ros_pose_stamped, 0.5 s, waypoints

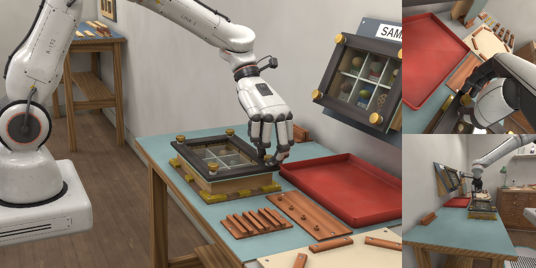R 623 -141 93, -2 0 -100, 14 -99 0, 31, tips 21 40 177, 34 93 178, 9 93 177, -14 57 93, -31 57 83. Base. Camera 14 -1145 555, 37 87 -33, 92 -39 1
pose: {position: {x: 0.6231, y: -0.1410, z: 0.0933}, orientation: {x: -0.997, y: -0.072, z: 0.010, w: 0.001}}
gripper: {position: 0.0312}
thumb: {thumb_x: 0.0212, thumb_y: 0.0402, thumb_z: 0.1769}
index: {index_x: 0.0338, index_y: 0.0928, index_z: 0.1781}
middle: {middle_x: 0.0092, middle_y: 0.0926, middle_z: 0.1773}
ring: {ring_x: -0.0138, ring_y: 0.0569, ring_z: 0.0933}
little: {little_x: -0.0308, little_y: 0.0566, little_z: 0.0831}
base: {forward: 0.0000, left: 0.0000, turn_left: 0.000}

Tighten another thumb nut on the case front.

pose: {position: {x: 0.6211, y: -0.1424, z: 0.0940}, orientation: {x: -0.910, y: -0.414, z: 0.003, w: 0.001}}
gripper: {position: 0.0310}
thumb: {thumb_x: 0.0213, thumb_y: 0.0403, thumb_z: 0.1770}
index: {index_x: 0.0336, index_y: 0.0932, index_z: 0.1777}
middle: {middle_x: 0.0092, middle_y: 0.0925, middle_z: 0.1774}
ring: {ring_x: -0.0138, ring_y: 0.0569, ring_z: 0.0929}
little: {little_x: -0.0297, little_y: 0.0556, little_z: 0.0841}
base: {forward: 0.0000, left: 0.0001, turn_left: 0.000}
